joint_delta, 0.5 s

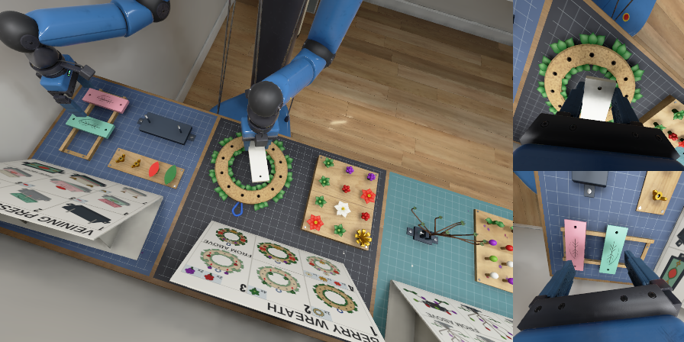R joints 12 21 91 0 -112 47, 541 -312 119, 0 0 -100, 86 51 -1, 91. L joints -5 -5 120 0 -115 42, 386 190 98, 0 0 -100, -60 80 0, 50. Torso joints 723. Base. Camera 694 299 758, -33 -9 -94, -50 86 9

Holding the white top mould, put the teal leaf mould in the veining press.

R495547324501636692471 L498500501499500501490 B500499500
